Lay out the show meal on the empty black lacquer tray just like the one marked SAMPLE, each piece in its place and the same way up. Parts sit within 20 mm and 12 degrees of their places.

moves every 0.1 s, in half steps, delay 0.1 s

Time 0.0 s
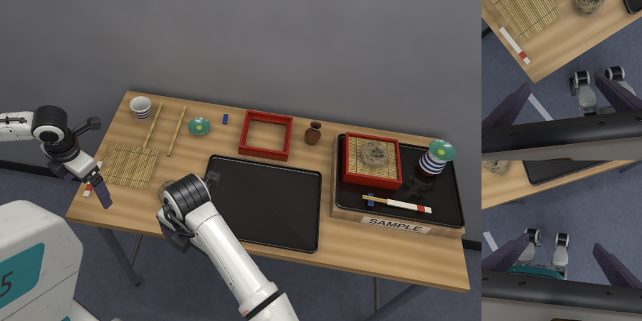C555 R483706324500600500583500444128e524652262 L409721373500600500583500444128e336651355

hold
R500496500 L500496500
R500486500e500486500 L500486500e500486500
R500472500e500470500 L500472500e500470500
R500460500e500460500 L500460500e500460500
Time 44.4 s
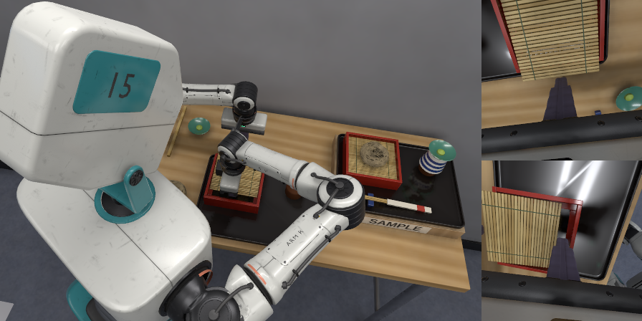C555 R503750391501599510483510402000e554660335 L511752435502599510402500518000e435694434

R500450500 L499502492
R498466500 L497506482
R500482500 L496506476
L496502474
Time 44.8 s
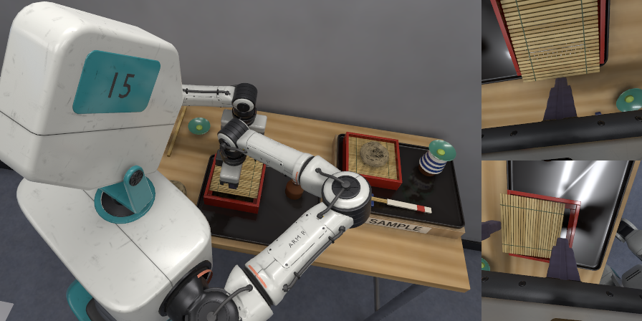C555 R503739391501599510483510402000e554654333 L511752433502599510402500518000e435694433

L496500474
R500500500 L494500477
L498500486
L499500496
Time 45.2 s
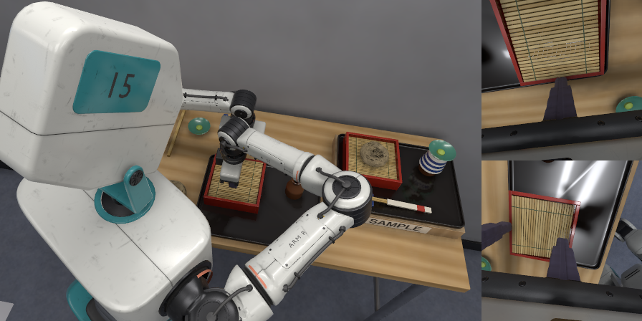C555 R503739391501599510483510402000e554654333 L510752427502599510402500518000e435696433

hold
hold
R515498483 L500488500
R535494466498500500500 L500476500
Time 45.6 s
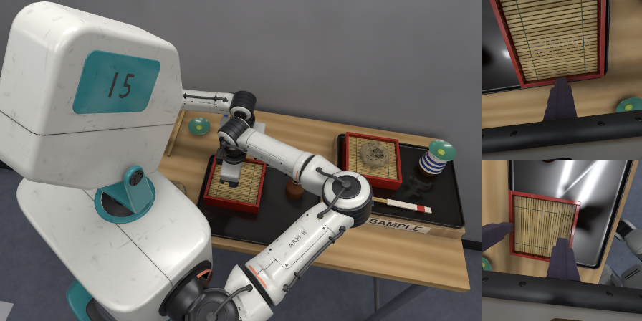C555 R505739390502600510483510402000e556654331 L510752427502599510402500518000e435695433

R554488448 L502472498
R568486436496500501500 L500476498
R577486426e545486407 L500486500
R582484419496500501500
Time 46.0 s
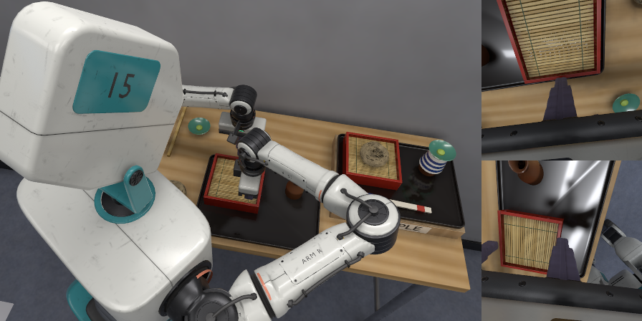C555 R517736378501600508483508402000e563653320 L510747426502599510402500518000e436693434

R584482419496500501500 L500500500
R586482419494500499500
R585484417494500499500
R586484419494500501500e508508389
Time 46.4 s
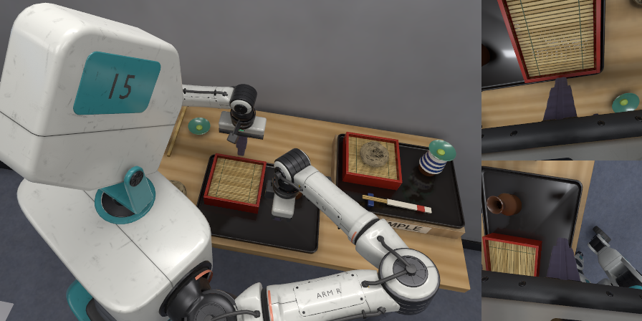C555 R535732360501600506483506402000e571652295 L510747426502599510402500518000e436693434

R586484419e498506391
R586482419494500499500
R586482419
R586484419496500499500
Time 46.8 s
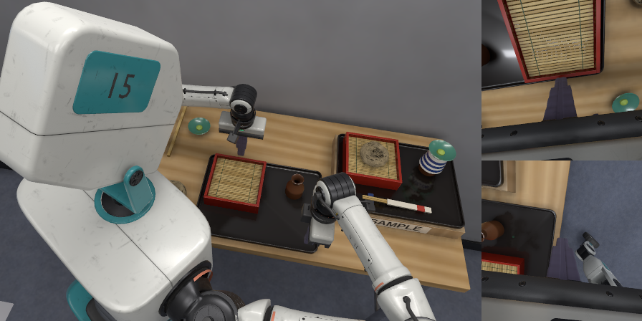C555 R554728342500600504483503402000e571654270 L510747426502599510402500518000e436693434

R579484426494500499500
R570486435
R554490450
R537492465496502499500
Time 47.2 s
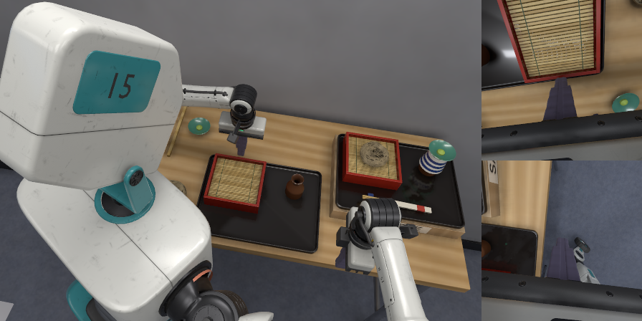C555 R570725327499600501483501401000e567660252 L510747426502599510402500518000e436693434

R519496483
hold
R502500500
hold
B499500500
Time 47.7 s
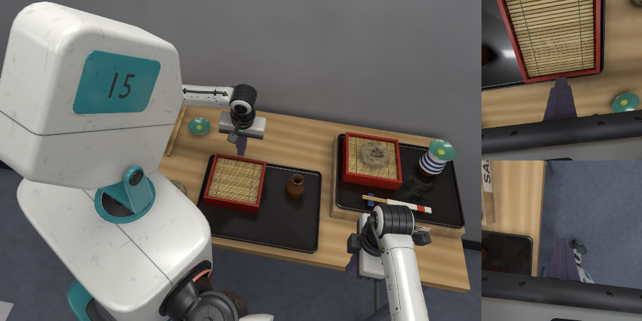C555 R574724323500600500482500402000e565661249 L510747426502599510402500518000e436693434

B491500500
B479500500
B473500500
B478500500
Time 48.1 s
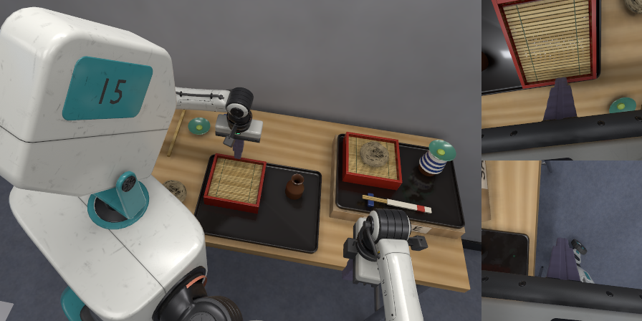C555 R569724318500600500482500402000e560661244 L504747421502599510402500518000e431693428

hold
hold
hold
hold
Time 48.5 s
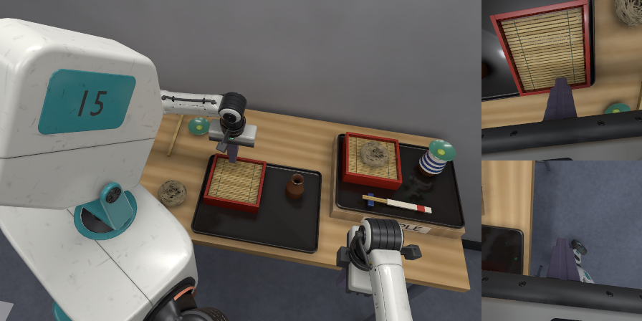C555 R568725316500600500482500402000e559661242 L503747420502599510402500518000e429693426

hold
hold
hold
hold
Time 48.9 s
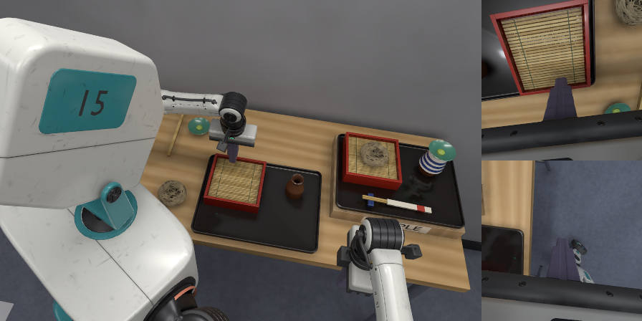C555 R568724316500600500482500402000e559661242 L503747419502599510402500518000e429693427

L484494513500492500540
L466490528498480498540
L443494544497468496540
L423500558497458496540
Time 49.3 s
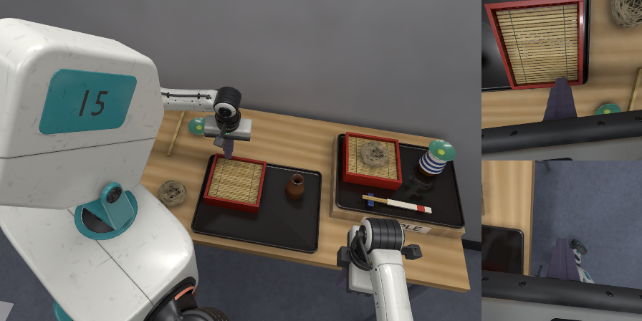C555 R568724316500600500482500402000e559661242 L498745424502600509400501507004e425693428

L408500568495452497540
L403500573495448497540
L401500574496446499540
L401500574496446499530
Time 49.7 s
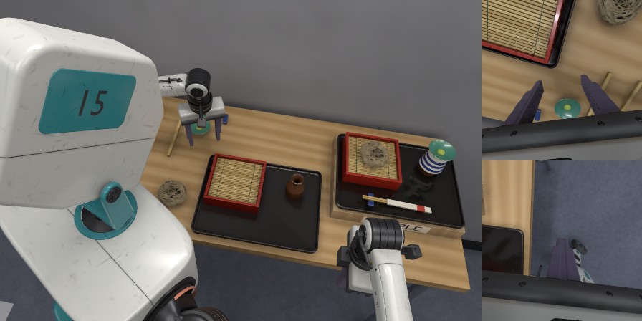C555 R567724316500600500482500402000e559661242 L477745439502600507405504469086e405694432

L399500576496446499500
L399500576496446499500
L401500574496444499500
L401500574496446501500
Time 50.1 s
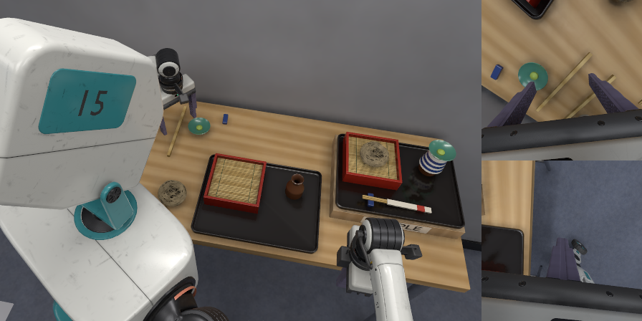C555 R567724316500600500482500402000e559661242 L452745458501600504430504429106e381690430

L401500576496446501500
L403500575498446500500
L408502568498450500500
L419500560498456500500
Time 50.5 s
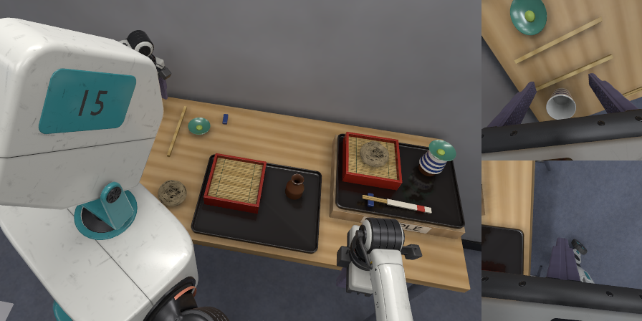C555 R567724316500600500482500402000e559661242 L430745474501600501464501407106e371686427

L437500545498466502500e485486496
L457500532500478502500e492488499
L479500518500488500500
hold
